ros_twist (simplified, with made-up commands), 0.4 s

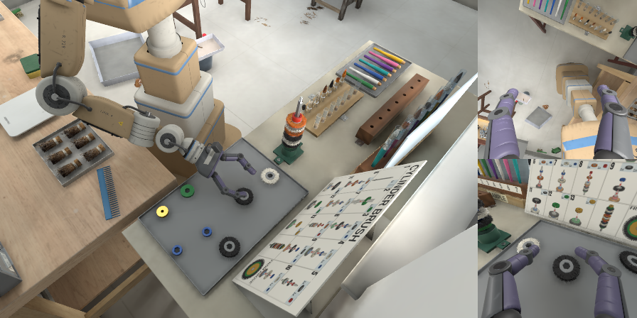R 490 -425 59, 91 1 -41, 1 -100 0, 58, tips 0 -38 146, 0 37 146. L 421 213 479, 0 0 -100, 0 -100 0, 126, tips 0 75 146, 0 -74 147. Base. Camera 622 -822 804, -20 51 -83, 93 37 1

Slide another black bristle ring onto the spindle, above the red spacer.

right_twist: {linear: {x: -0.006, y: -0.038, z: -0.036}, angular: {x: -0.01, y: -0.02, z: -0.03}}
right_gripper: {position: 0.058}
right_thumb: {thumb_x: 0.000, thumb_y: 0.000, thumb_z: 0.000}
right_index: {index_x: 0.000, index_y: 0.000, index_z: 0.000}
left_twist: {linear: {x: 0.001, y: 0.000, z: 0.000}, angular: {x: 0.00, y: 0.00, z: 0.00}}
left_gripper: {position: 0.126}
left_thumb: {thumb_x: 0.000, thumb_y: 0.000, thumb_z: 0.000}
left_index: {index_x: 0.000, index_y: 0.000, index_z: 0.000}
cmd_vel: {linear: {x: 0.000, y: 0.000}, angular: {z: 0.000}}
